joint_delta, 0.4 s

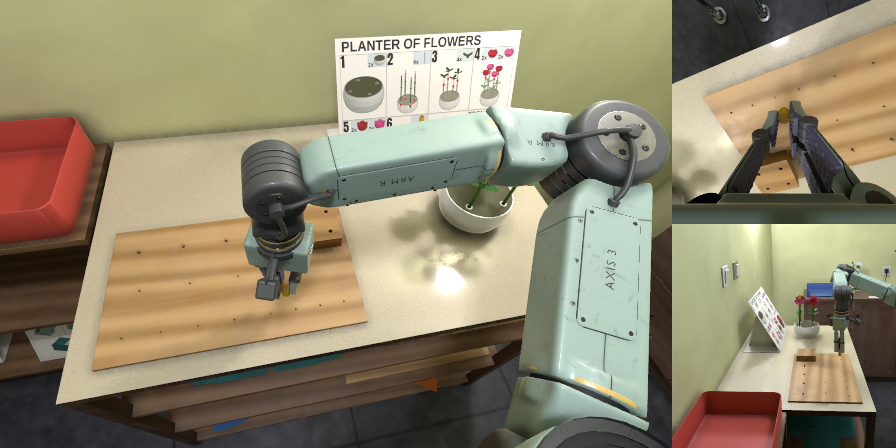R joints 17 107 -85 126 -73 84 -71, 484 284 92, 0 1 -100, 1 100 1, 13. Torso joints 616. Base. Camera 229 197 629, 59 3 -81, 13 -99 6

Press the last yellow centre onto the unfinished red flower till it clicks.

R643501579481547571332487 B500500500
